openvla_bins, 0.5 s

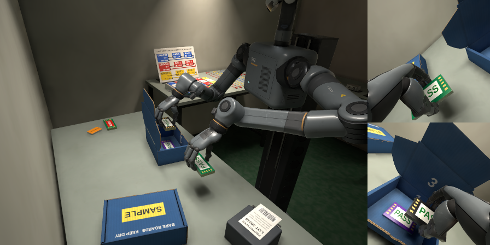R -82 1 1107, -3 88 46, -92 15 -35, 50, tips 16 12 123, 26 79 125, 6 79 125, -15 79 121. L 55 141 828, -2 89 46, 91 -18 38, 50, tips 17 -12 124, 26 -78 125, 6 -79 125, -15 -78 121. Base. Camera 644, 3 -89 -46

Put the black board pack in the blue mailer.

137 141 104 127 130 129 93 128 128 128 128 128 128 128 128 128 128 128 128 128 128 128 128 128 128 94 127 128 128 128 128 128 128 128 128 128 128 128 128 128 128
